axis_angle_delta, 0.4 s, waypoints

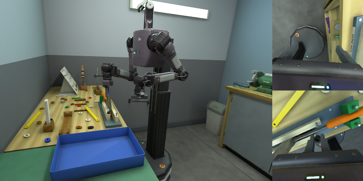R 369 -14 907, 0 -1 -100, -44 -90 1, 16. L 222 241 850, 0 0 -100, 93 -36 0, 110. Base. Camera 671 1101 1252, -43 -87 -26, -90 43 5

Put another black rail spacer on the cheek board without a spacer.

right position: -0.6 3.0 0.0; rotation: 0.02 0.02 1.00 5.0; gripper: 0.0
left position: 0.0 0.0 0.0; rotation: 0.93 -0.35 0.06 0.1
base: 0.0 0.0 0.0
